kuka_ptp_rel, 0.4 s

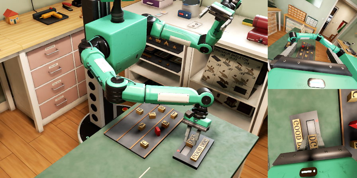R joints 93 28 -95 65 -106 100 120, 750 -299 37, 4 -40 -92, -100 -9 0, 29. L joints 75 22 -18 90 -70 86 -6, 581 94 426, -3 -98 -22, -97 -3 25, 110. Torso joints 482. Base. Camera 1127 -1151 959, -52 63 -58, 77 64 0

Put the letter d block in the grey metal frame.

R: PTP_REL {A1 -0.25, A2 -0.09, A3 -0.06, A4 -0.02, A5 -0.09, A6 -0.22, A7 0.15}
R: GRIP(19.0)
